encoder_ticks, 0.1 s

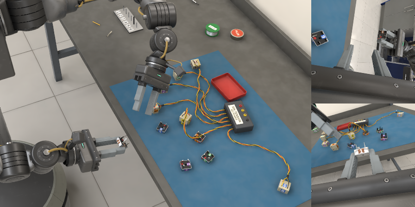R joints 69 -13 -86 68 -14 0 -113, 493 360 79, 7 97 -23, 100 -7 0, 28. L joints 112 104 -107 117 -48 24 -57, 418 473 101, 55 -58 -60, -6 -74 67, 43. Torso joints 653. Camera 1160 91 1061, -58 33 -75, 46 89 4
2832,1894,1064,2821,1885,2042,764,28,3320,3230,830,3377,1497,2320,1400,43,653

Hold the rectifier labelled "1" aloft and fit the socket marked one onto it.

2832,1894,1064,2821,1885,2042,764,0,3285,3270,916,3341,1381,2334,1276,43,653
